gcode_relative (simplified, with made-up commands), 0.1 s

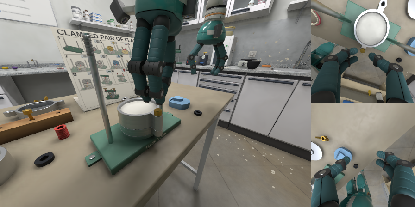R 435 -419 127, 1 0 -100, -51 -86 0, 62, tips 0 -40 145, 12 39 146, -12 40 147. L 330 -145 119, 0 5 -100, 55 -83 -4, 25, tips 0 22 146, 12 -21 147, -12 -20 146. Base. Head -32 24. Camera 184 -48 174, 78 -48 -41, -52 -85 0

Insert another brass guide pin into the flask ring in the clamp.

T1 G91 G1 X0.0 Y0.0 Z0.0 A0.0 B0.0 C0.0 S63.1
T2 G91 G1 X12.1 Y4.8 Z19.3 A-0.2 B0.1 C-1.6 S24.6
